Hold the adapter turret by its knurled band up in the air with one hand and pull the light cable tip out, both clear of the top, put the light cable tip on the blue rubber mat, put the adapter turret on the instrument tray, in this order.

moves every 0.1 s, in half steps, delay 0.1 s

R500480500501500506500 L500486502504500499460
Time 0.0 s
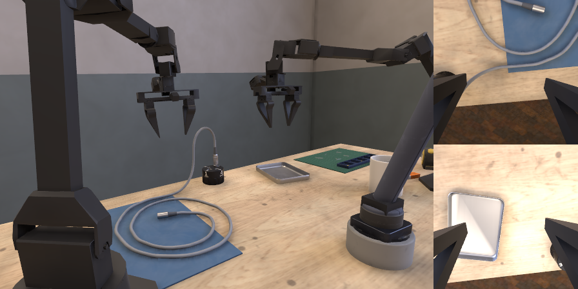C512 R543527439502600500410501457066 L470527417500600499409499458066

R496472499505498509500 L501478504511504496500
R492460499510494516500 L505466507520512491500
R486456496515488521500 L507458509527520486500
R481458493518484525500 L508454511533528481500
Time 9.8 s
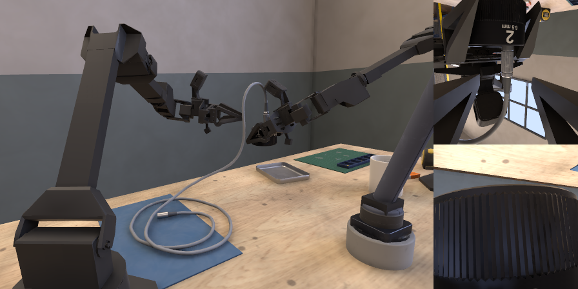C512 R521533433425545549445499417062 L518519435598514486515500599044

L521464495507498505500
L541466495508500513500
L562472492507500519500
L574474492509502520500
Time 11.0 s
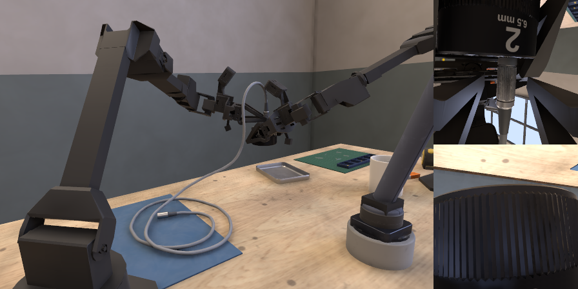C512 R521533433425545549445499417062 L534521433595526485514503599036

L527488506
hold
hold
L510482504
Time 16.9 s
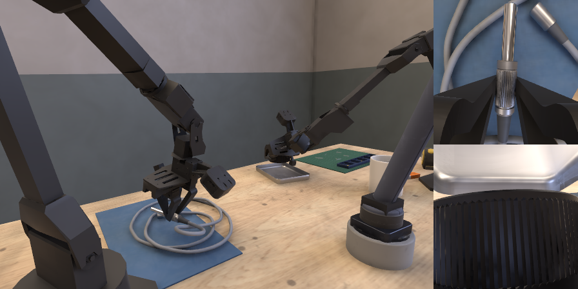C512 R543556472459543581411498455062 L473564376476596515557501582015

L500522502
L500522502
L500520500502500500500
L502520502
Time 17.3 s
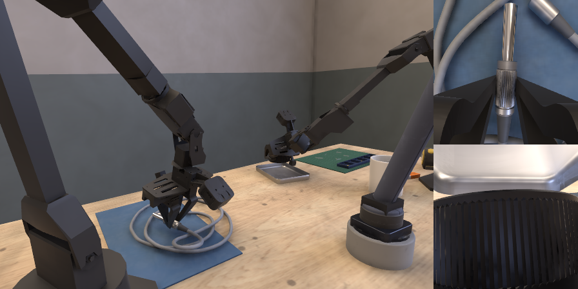C512 R543556473459543581411498455062 L473568376476596516560502580015

L502518502
L502514502
L500508500500500500519
hold
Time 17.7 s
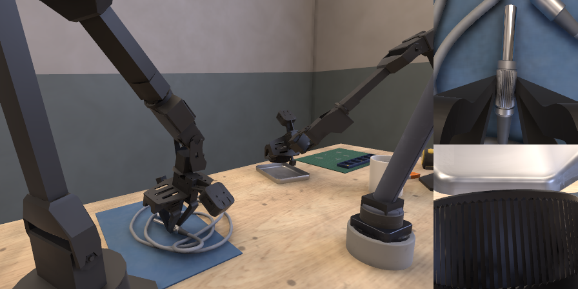C512 R543556473459543581411498455062 L473570376476596517560501580015

hold
R494480501501500504500 L503496505502500498500
L503496505502500498500
L503496507502500498496
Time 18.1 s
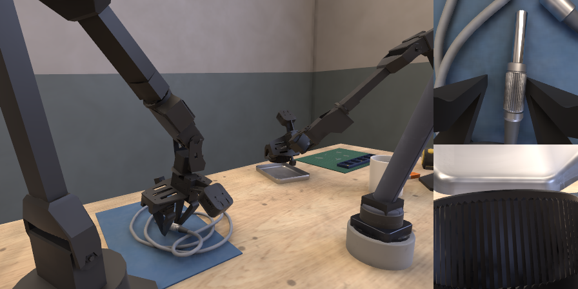C512 R543556473459543581410498456062 L472570375474595515560504580032

hold
hold
R494480501 L503492507502500498507
R491488505503498505500 L507468509503500496500
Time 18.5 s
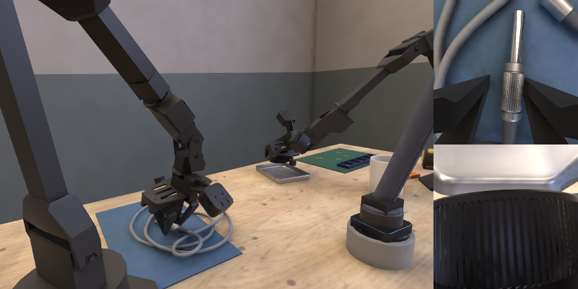C512 R543556473459543581410498456062 L472570375474595515560503580027

R491500507505498505500 L510442512
R493510507506498503500 L512422514505500495500
R495514507 L508418513505500495500
R499516506504500501500 L495420515503500492500
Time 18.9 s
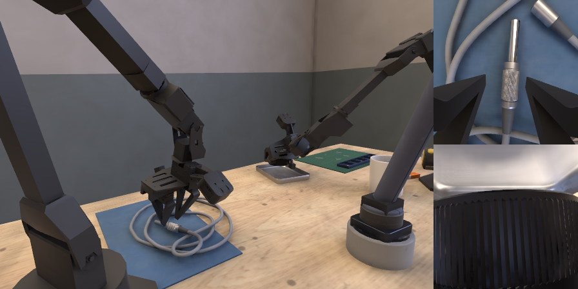C512 R542559473458543580411498455062 L472563375475596515560504580034

R501518506504500501500 L480418523502498488500
R499514506 L467412531499498484500
R497510508 L460406534499498482500
R495502507 L462408532499498482500
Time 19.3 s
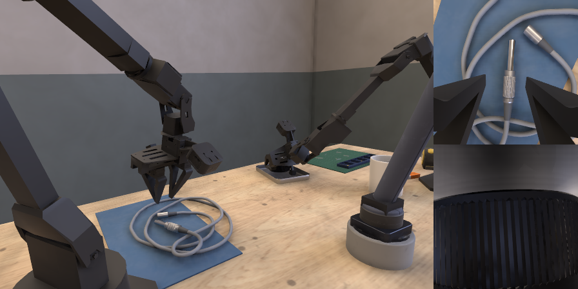C512 R543565473459543580411499455062 L469552378480597513562502579034

R493498507 L469420527501496484500
R493494507 L481442519
L492462513
hold
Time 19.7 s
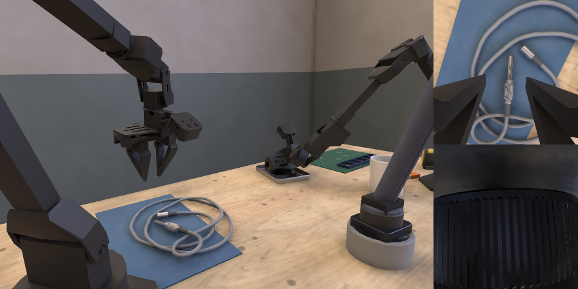C512 R543566473459542581411498455062 L464542381486599510561500579034

hold
R495492505502500500510
hold
R493486507
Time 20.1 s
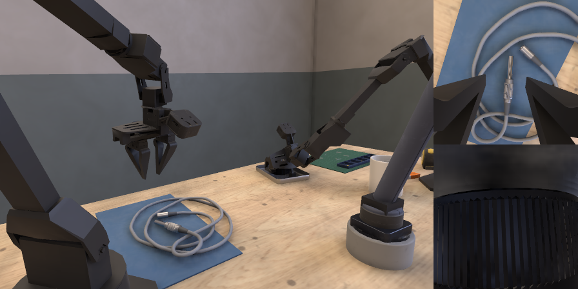C512 R543566473459542581411498455066 L463541381487599510560500580034

R489456508503500505500
R484422512502500511500
R482396511
R484378512
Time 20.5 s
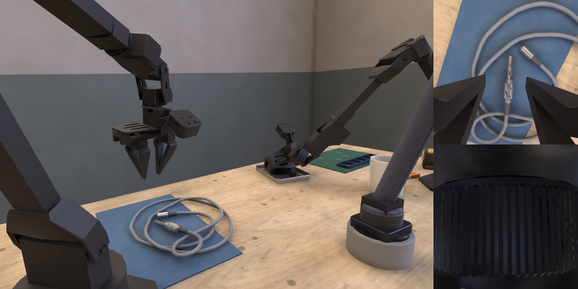C512 R543564473459542581411500455066 L464541381487599510560500580034

R499380508500500510500
R518388503
R543388495
R565390488501502506500
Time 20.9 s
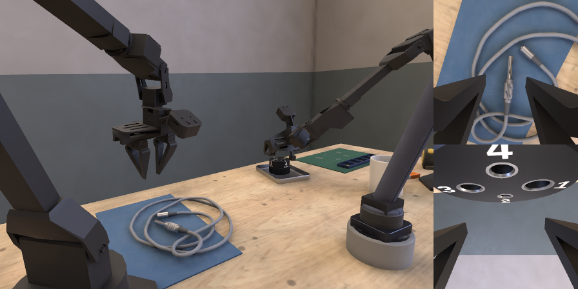C512 R543550474458541581411499454066 L464541381487599510560500580034

R565398484
R555412483
R537438486
R520456491
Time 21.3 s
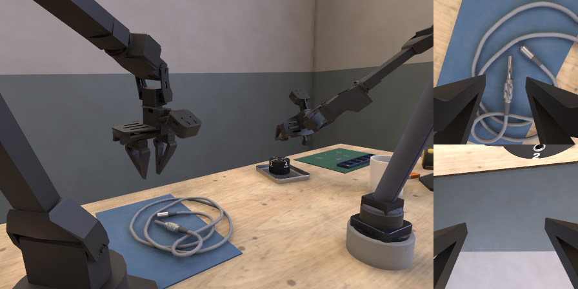C512 R553539472459542581411499455066 L464541381487599510560500580034

hold
hold
hold
hold
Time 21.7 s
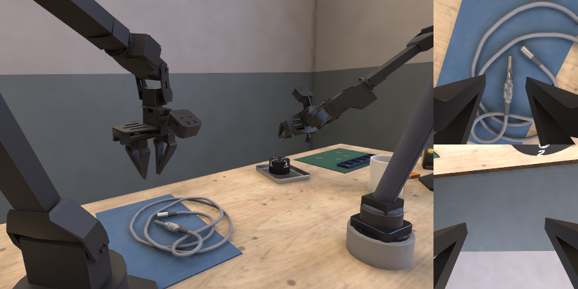C512 R555538471459542581411499455066 L464541381487599510560500580034

hold
hold
hold
hold
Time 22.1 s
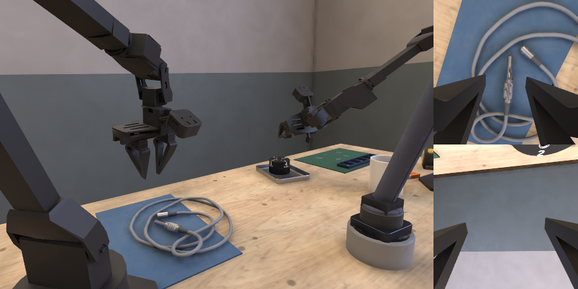C512 R555538471459542581411499455066 L464541381487599510560500580034

hold
hold
hold
hold
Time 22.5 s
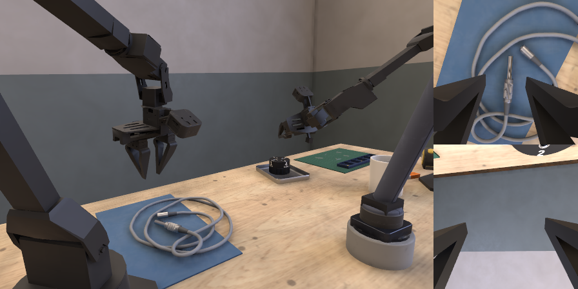C512 R555538471459542581411499455066 L464541381487599510560500580034

done
